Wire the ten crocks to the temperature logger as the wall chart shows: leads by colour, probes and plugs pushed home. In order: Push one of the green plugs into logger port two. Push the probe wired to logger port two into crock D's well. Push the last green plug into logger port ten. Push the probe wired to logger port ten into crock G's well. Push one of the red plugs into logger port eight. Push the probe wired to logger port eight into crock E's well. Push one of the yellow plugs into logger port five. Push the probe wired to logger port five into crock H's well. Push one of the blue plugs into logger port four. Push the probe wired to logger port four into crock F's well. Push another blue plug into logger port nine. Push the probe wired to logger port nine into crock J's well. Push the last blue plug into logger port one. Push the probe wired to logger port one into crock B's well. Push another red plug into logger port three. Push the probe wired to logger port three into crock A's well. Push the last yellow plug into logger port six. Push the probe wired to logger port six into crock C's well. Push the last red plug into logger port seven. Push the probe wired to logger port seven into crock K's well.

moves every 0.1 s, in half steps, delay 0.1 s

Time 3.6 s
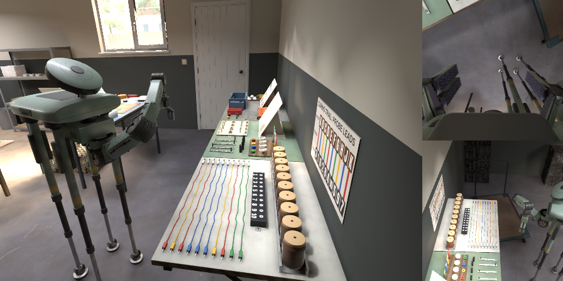C522 R423606583500600500450500414120e416588504

hold
R500494500
R500480500e500482500
R500464500e500464500
R500452500e500454500
R500450500e499454502
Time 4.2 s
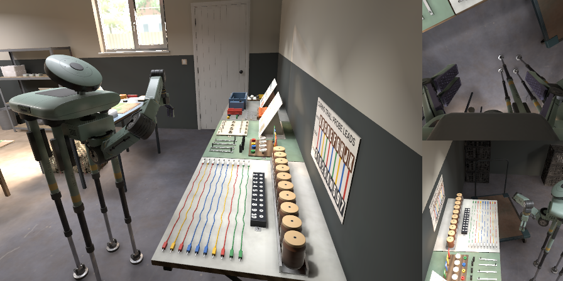C522 R423600583500600500450500414120e416584504

R500454500e499456502
R500464500e501460498
R500482500e502474496
hold
hold
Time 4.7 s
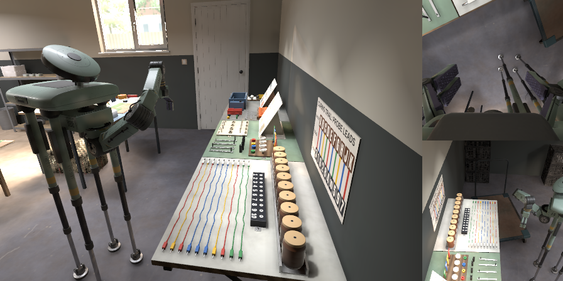C522 R423591583500600500450500414120e416573504

hold
hold
hold
B505501500
B515505500
B528510501
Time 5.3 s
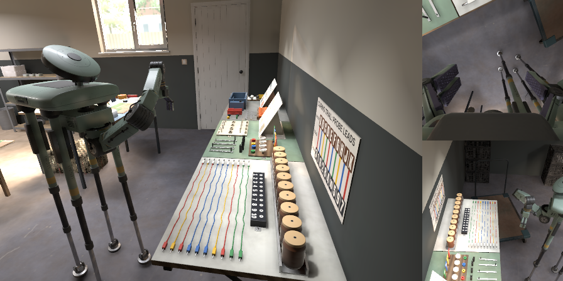C522 R423591583500600500450500414120e416573504

B540514501
B550516501
B555518501
B557518501
B556518501
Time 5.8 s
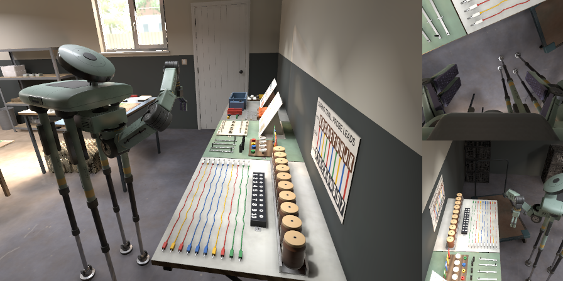C522 R446591578500600500450500413120e439573499

B550516501
B544514501
B532511501
B518507500
hold
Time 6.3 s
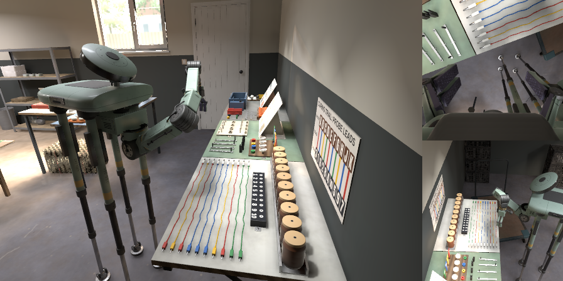C522 R474592573499600500450500413120e468573494

hold
hold
hold
hold
hold
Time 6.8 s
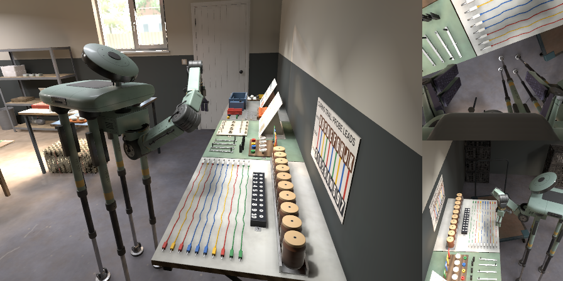C522 R474591573500600500450500413120e468573494

R496492521509498496460
R492484543520496492460
R486474560527496491460
R480466571532494489460
R477460573536494491460
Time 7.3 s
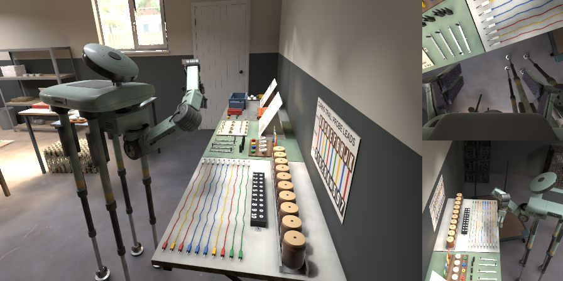C522 R472588581504599512452513413108e468573496

R472458569537494494460
R469452567538492495460
R464450563539490497460
R461448556538490499460
R459444551538490501460e523524521
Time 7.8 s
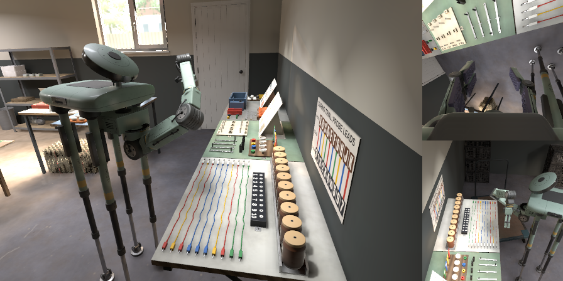C522 R464576600508589545460544420062e471574499

R457442546538490504467e533534532
R454440542538490504500e529532528
R453440535538488505500e518520518
R449436530538486505500e514518512
R451436522535486506500e512518511
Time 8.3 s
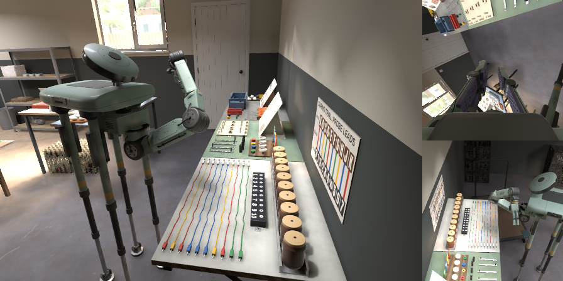C522 R452560612500568573465569436020e476580506

R449436517535486506500e512518513
R448434510536486509500e513520513
R447432503536484509500
R448432496536484509500
R448434492533484510500
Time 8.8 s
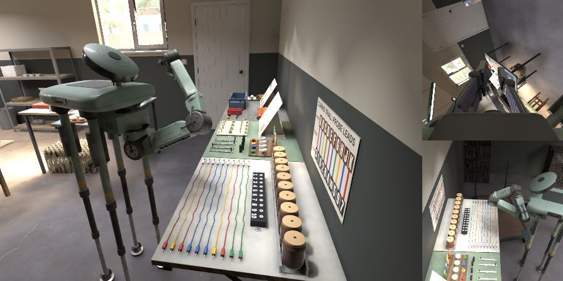C522 R438542615485541590467584457020e480584509

R449434486533482510500
R448434478534480508500
R450436470533480510500
R451436464533480510500e509520509
R453438461531480509500
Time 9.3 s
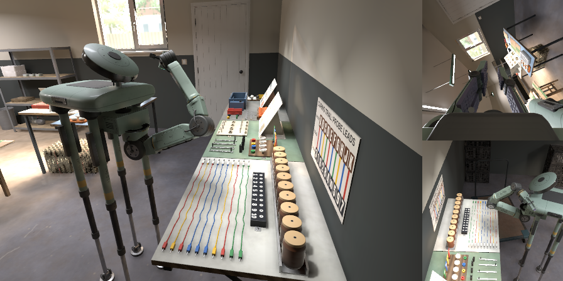C522 R424524610468510594464591478020e482589513

R454438454531480509500
R456442449531480509500
R459446444532480507500
R463448436532478507500
R463452432531478509500
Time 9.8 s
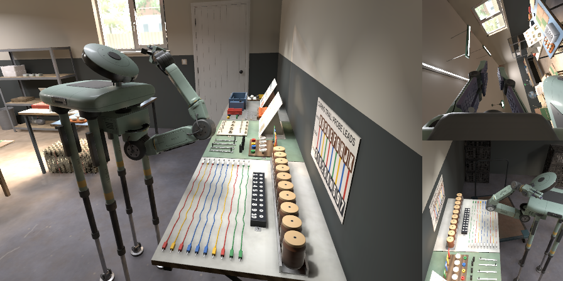C522 R412507597452480585459591498020e485594516

R464454428531478509500e511524528
R465456422532478507500e511522532
R471462420530478506500
R472466414531478505500
R474470409531476505500
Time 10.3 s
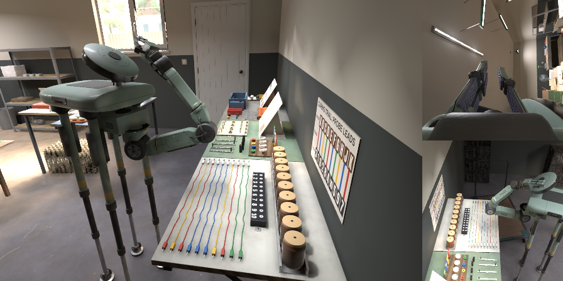C522 R403495577439454565451586515020e487599522

R478474406530476506500
R481478405530478506500e505516534
R482484402531478505500e505516538
R486490399531476505500
R489494398531476505500
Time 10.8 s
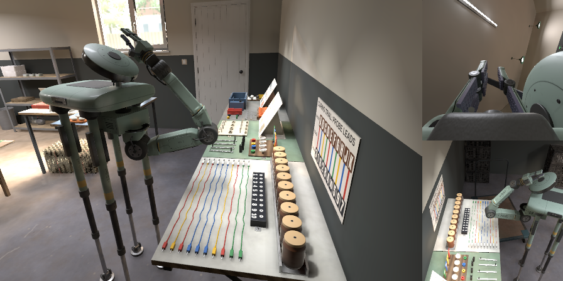C522 R397489551431436535442577528020e488603529

R490498396532478503500
R493502394532478503500
R498510396532478503500
R500514393532476503500
R503518392532476503500
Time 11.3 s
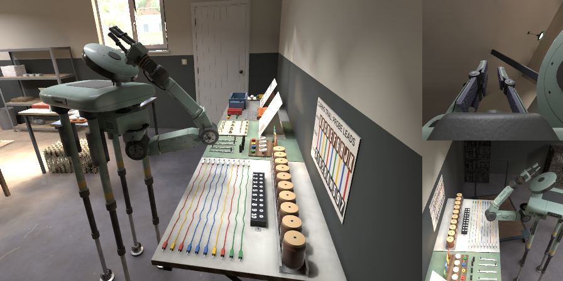C522 R395489522430428501433565536020e489606537

R505524393532476503500
R508530394530478502500
R512534396530478502500
R515536400532478503500
R517540399533476501500
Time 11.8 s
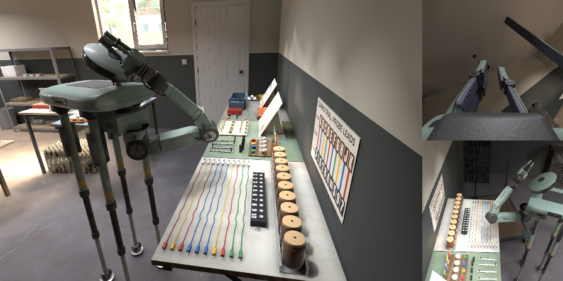C522 R398496493436431466424553538020e488606545

R522546399531476500500e488480541
R522550403531476500500
R526554403533476501500
R529554407531478500500
R532556413530478499500
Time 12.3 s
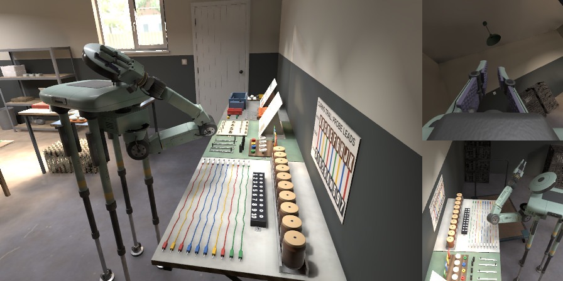C522 R404509466448445435415541534020e485601554

R537560413531476500500
R538564416531476500500
R540564421531476500500
R543568423531476500500
R545568429530478497500e479454512
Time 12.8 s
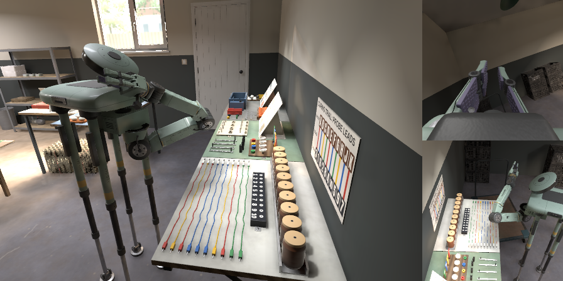C522 R416527441466469411408531524020e481592559

R548568430530478497500e475448514
R552572432532478498500e479452501
R552572437532478498500e497476474
R554574438533478497500e513494453
R556576443533480497500e515502447
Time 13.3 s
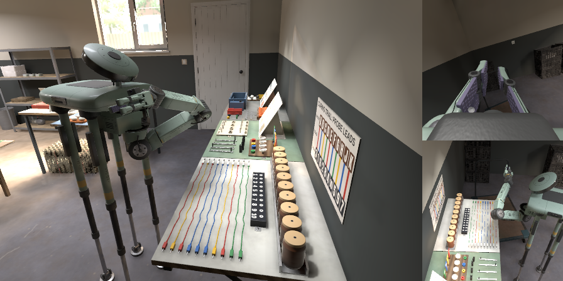C522 R428545424483494402405527515020e478584558

R556578446533480497500e515506443
R556576450533482497500e511502447
R558578451536484496500e511504443
R560580456536484496500e507502445
R561582459536484496500e509510442
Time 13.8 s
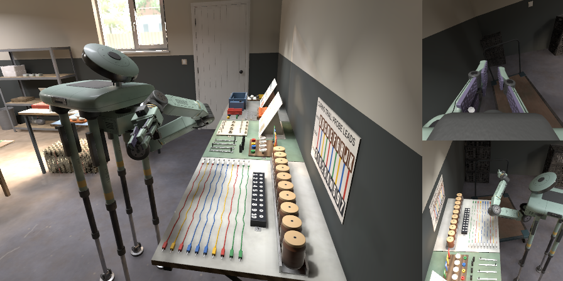C522 R444566410500526403404527508020e482585543

R561584463536486496500e506508447
R561584468536488496500e499494457
R564584472538490497500e497492458
R564584476538492497500e503514445
R564586480537492498500e505522446
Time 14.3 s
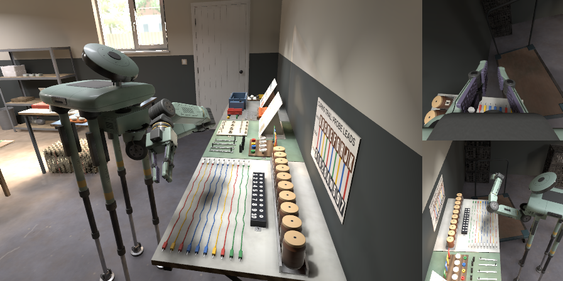C522 R462591400512559420404528506020e484588527

R565590486538494499500e499512453
R567586491538496501500e497506458
R565584495535496502500e497508458
R569586501537496503500e497514458
R565580504534498504500e497516462
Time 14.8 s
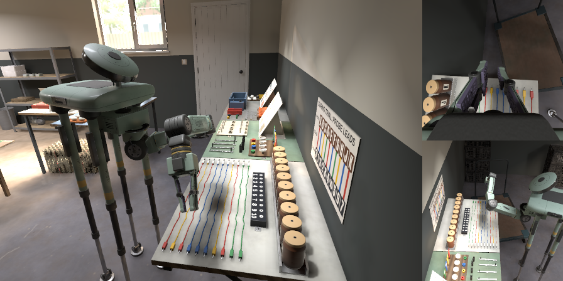C522 R481615397514583446403524511020e484592514

R538546504519500503500
R513514502506500501500
hold
hold
hold
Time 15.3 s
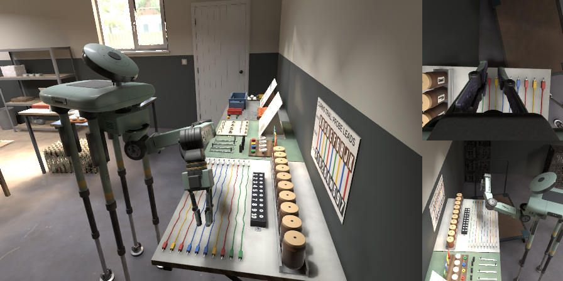C522 R488623398512589457403520514020e484593511

hold
R530534506512500504500
R562566515525500508500
R577578521529500510500
R577572525526500511500e497526467
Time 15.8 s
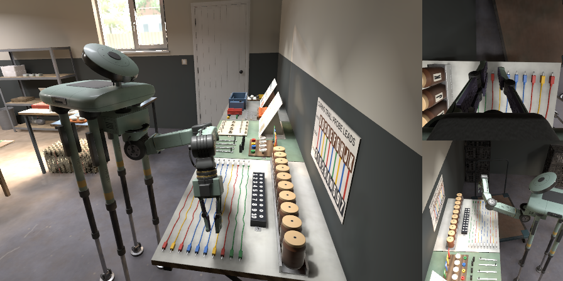C522 R496633400508594467402514516020e484596508

R580566532523498512500e496524469
R581560534519498512500e496526471
R567546531512498508500e500524482
R550530525506498505500e500514491
R525512513504500502500
